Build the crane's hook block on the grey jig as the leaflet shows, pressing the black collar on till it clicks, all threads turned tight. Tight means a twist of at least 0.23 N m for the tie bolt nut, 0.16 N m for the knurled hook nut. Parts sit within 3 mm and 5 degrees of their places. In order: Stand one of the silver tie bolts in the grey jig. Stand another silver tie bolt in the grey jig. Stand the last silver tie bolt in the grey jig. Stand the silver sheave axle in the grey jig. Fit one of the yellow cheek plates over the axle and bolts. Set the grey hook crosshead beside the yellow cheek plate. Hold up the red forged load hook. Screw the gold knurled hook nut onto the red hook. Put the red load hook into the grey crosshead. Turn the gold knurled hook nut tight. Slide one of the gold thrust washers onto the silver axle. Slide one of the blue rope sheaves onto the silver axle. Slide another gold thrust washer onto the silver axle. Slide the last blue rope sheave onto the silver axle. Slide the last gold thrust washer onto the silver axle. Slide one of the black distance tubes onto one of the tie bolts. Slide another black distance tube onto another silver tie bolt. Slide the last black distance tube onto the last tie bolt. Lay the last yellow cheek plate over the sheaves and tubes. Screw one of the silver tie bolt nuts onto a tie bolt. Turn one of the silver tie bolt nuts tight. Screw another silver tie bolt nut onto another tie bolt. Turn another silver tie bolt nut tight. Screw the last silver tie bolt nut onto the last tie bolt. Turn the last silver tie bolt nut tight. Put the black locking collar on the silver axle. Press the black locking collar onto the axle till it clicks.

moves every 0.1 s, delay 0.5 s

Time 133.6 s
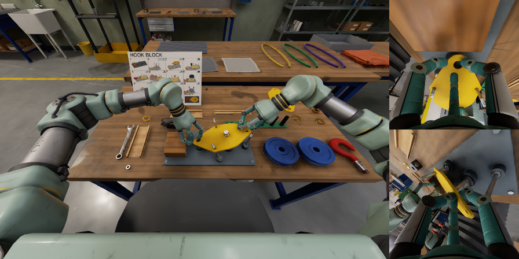C550 R547609339435576496535526410001t500497644i512510647m493502645e625574284 L496625335535593486461528588030t500523646i520489646m480489646e410570315 E500550

hold
hold
hold
Li501500501
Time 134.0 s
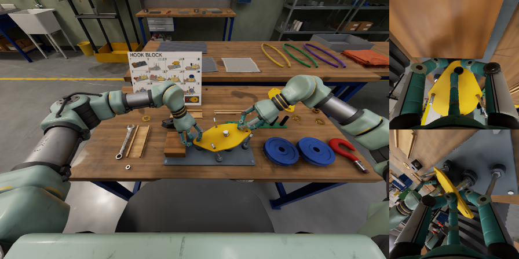C550 R547609339435576496535526410001t500497644i511510647m493502645e625574284 L495628335532594485461527588030t500523646i519489646m480489646e411570316 E500550

Li502500501
hold
hold
hold
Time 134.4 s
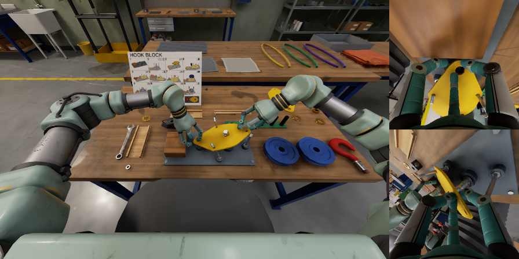C550 R547609339435576497535526410001t500497644i511510647m493501645e625574284 L495628335532594485461527588030t500523646i519488646m480489646e411570316 E500550

hold
hold
hold
L500501502500499501500t500499501i499502500m502501501
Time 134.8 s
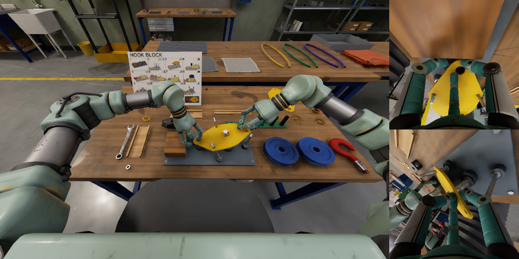C550 R547609339435576497535526410001t500497644i511510647m493501645e625574284 L495628335532594485461527588030t500523646i519488647m480489646e411570316 E500550

L501502506498497503500t500497499i495504497m504502498
L501504510497496504500t500487494i482511490m517510491
L501504511497496504500t500477488i471517481m528516481
L502505508498497503500t500479489i475514482m525514482
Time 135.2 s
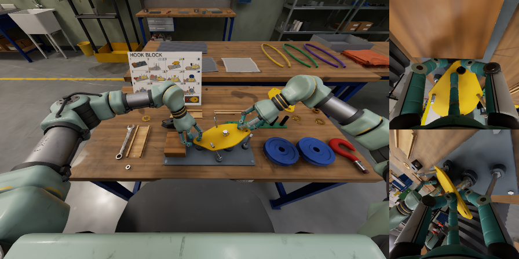C550 R547609339435576497535526410001t500497644i511511647m493501645e625574284 L495628335532594485461527588030t500523646i519488647m480489646e411570316 E500550

L502506503t500510506i512492507m489493507
L502508499i513491508m488492508
L502508497
L501505493
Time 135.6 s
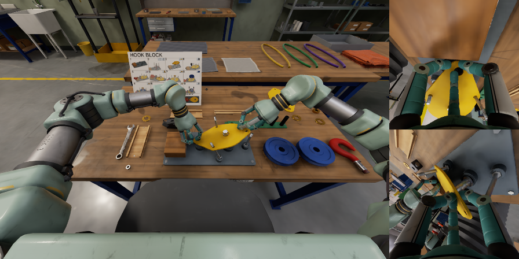C550 R547609339435576497535526410001t500497644i511511647m493501645e625574284 L495629337530594484457528586008t500514643i509495641m490495642e413570317 E500550

L502504489501499499500i506496503m491495504
R502498499 L502503486m490494505
R502497499i459471449 L503502484501499499500m490491505
R503496499 L502501484501500499500i500499500m489489507
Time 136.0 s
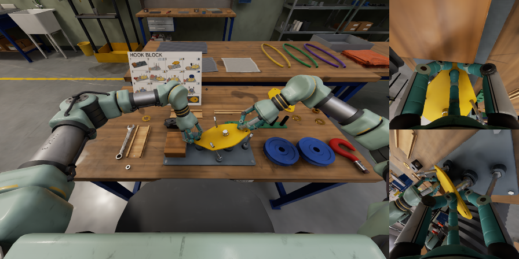C550 R547609339435576497535526410001t500497644i510511647m493501645e625574284 L496631339528595483455528585014t500518646i513493644m489494643e416570318 E500550

L502501483501500499500i499500500m488487508
R504496499m542479449 L502501482501500499500m486486508
L502500483501499499500m492489505
L502500485m495485504
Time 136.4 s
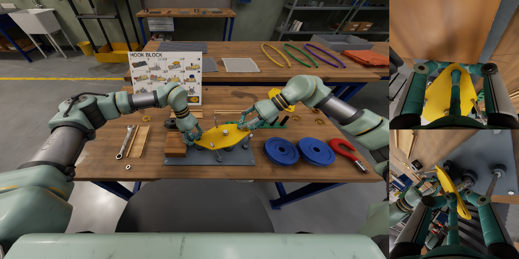C550 R547609339435576497535526410001t500497644i510511647m493501645e625574284 L496631337529594485454528585020t500520647i518490647m487498642e415571317 E500550

Lm497482504
Lm498481504
Lm499481503
L502502494499502500500m499482503
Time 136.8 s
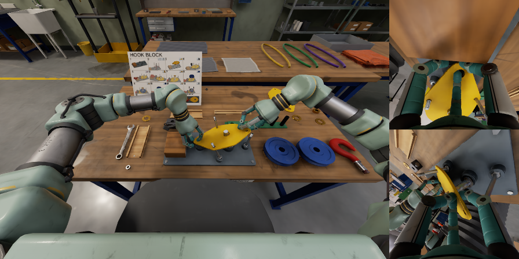C550 R547609339435576496535526410001t500497644i510510647m493501645e625574284 L497630334531594487454526585025t500520647i517490647m480498646e413572316 E500550

Ri456472448 Lm497487502
Lm497489502
Ri455472447 Lm497491501
Lm497492501
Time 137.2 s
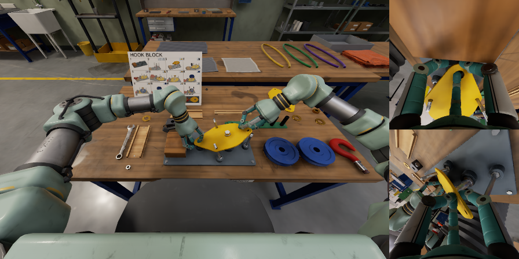C550 R548609339435576496535526410001t500497644i512510647m493502645e626574284 L497630332531594488453526584025t500520647i517490647m480493647e412572316 E500550

Lm497494501
hold
Lm497495501
Lm497496501
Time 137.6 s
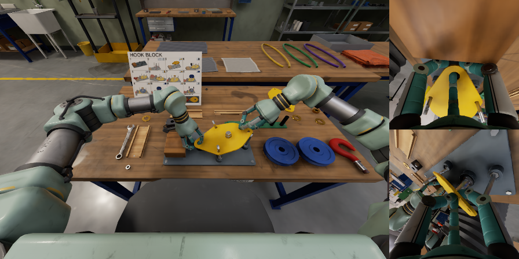C550 R548609339435576496535526410001t500497643i513509648m494503645e625574284 L497630332531594487454527585026t500520647i517490647m482486648e412572316 E500550

Lm497497501
hold
Lm497498501
L501501497502499499500m497499501
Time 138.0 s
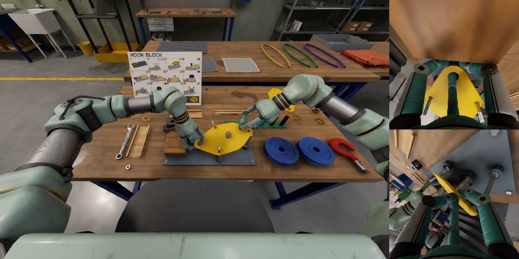C550 R548609339435576496536526410001t500497643i514509648m495504645e625574284 L497631332531594487454527585026t500520647i517490647m483485647e412573316 E500550

L501502497505498498500m497500501
L501503497507498497500m497501501
L502503497508498497500m496501501
L502502497506498497500m496502501
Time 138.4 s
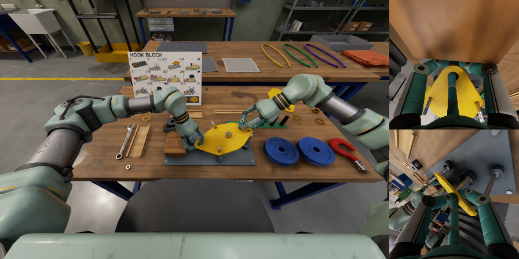C550 R548609339435576496536526410001t500497643i513509648m494503645e625574284 L497630332531594487454527585026t500520647i517490647m484485647e412573316 E500550

hold
Lm495500501
L501501498t500497500i497502500m499501501
Lt500495500i495503500m503502501
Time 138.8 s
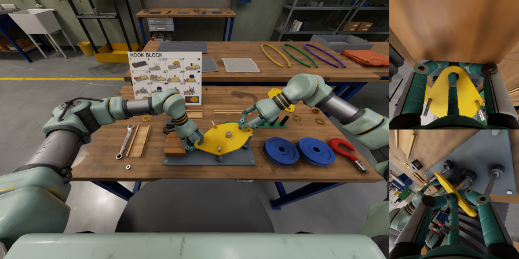C550 R548608340435576496535526410001t500497643i513509648m494503645e625574284 L497631332534594492453524585025t500520647i517490647m484487647e411574315 E500550

Lt500497500
Lt500500499i495503499m499499500
Lt500489495i488507493m512506493
Lt500477488i475514482m526514482
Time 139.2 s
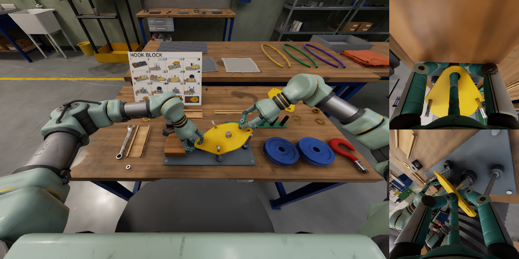C550 R548608340435576496535526410001t500497643i513509648m494503645e625574284 L498631332536593497453521585023t500520647i517490647m484491646e409575314 E500550

Lt500468480i465519469m536519470
Li467515472m536520469
Li470508477m536520470
Li474501484m535522470
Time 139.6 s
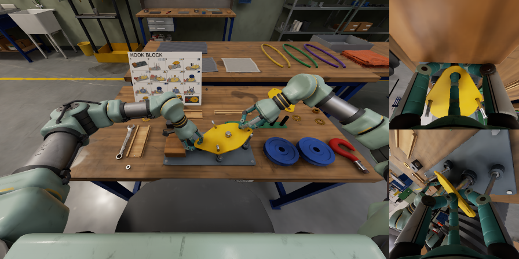C550 R548608340435576496535526410001t500497643i513509648m494503645e625574284 L498631332536593497452521585019t500519647i514492647m484493647e409575314 E500550

Li473500484m535523470
Li473499484m534524469
hold
Li472497484m534525469
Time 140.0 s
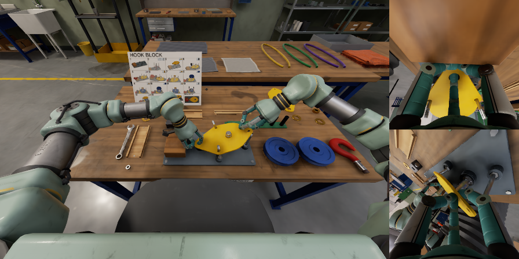C550 R548609339435576496535525410001t500497643i513509648m494503645e625574284 L497631332536593497452521585010t500513645i507505641m486491646e409575314 E500550

hold
R499497499500500499500 L501499497i472496484m534526468
R500497498500500500500 L501496497501501502500t500474482i472495484
R501497498501500501500 L500493497501501503500i472494485m534527467
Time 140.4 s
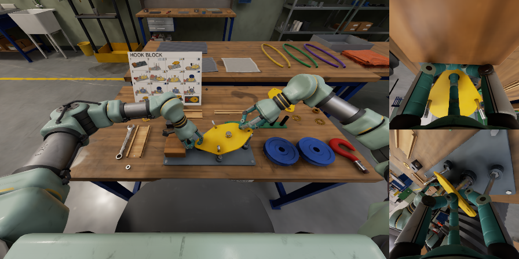C550 R548609339435576496535526410001t500497643i513509648m494503645e625574284 L497632332536593497452522585010t500513645i507504641m485491646e409575314 E500550

R501497498501500502500 L500490498502501504500
R501496498502500503500 L500488498502500504500i472493486
R502496498501500503500 L499486499502500504500t499475483i472492486m534528466
R501496498501500503500 L499487499502500504500
L499489499i472491485m534529464
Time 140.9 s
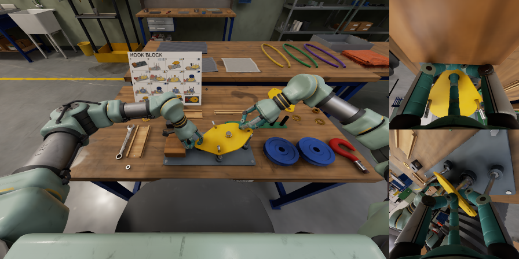C550 R548609339435576496536526410001t500498643i513509648m494503645e625574284 L497631332536593497452521585009t500513645i507504641m485492646e409575314 E500550

L499490499
Lt499477484i472489486
hold
hold
